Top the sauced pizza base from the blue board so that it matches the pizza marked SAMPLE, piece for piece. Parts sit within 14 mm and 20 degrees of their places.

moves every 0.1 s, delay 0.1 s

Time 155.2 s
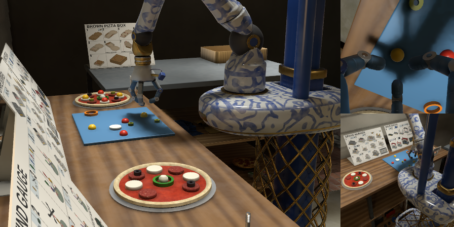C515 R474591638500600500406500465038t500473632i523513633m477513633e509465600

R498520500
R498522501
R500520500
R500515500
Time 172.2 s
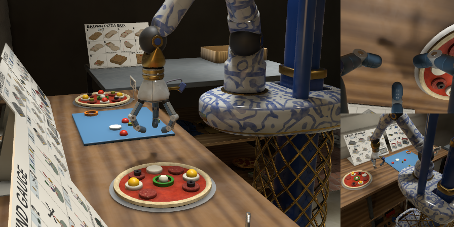C515 R485584542500600499496499400050t500467634i528517633m471516634e538463565

R468500555501497500500e477499519
R468501555501498500500e476501519
R468502554500498500500e475503519
R468503555500498500500
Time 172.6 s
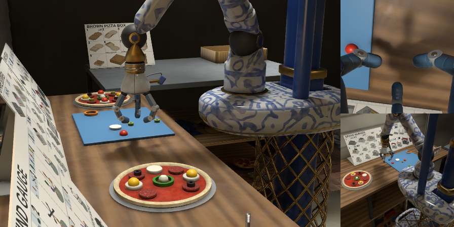C515 R471585567500600500500500400050t500467634i529517633m471516634e527462574

R468504554501498500500
R469505553501498500500
R473507547
R478509538500499501500
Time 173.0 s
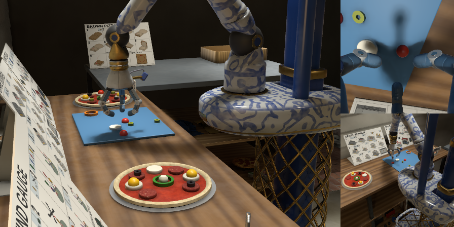C515 R456587593501600500503500400050t500467634i529517633m471516634e512467586

R485509526
R490509517e489508503
R495505508
hold
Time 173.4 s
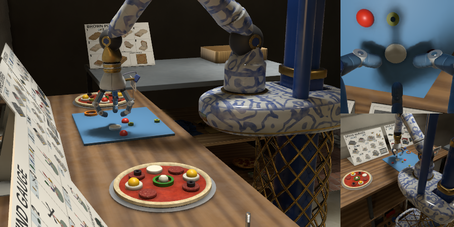C515 R451591601500600499504499400050t500467634i529517633m471516634e507470589

R501500500
hold
R500502500
R501510500
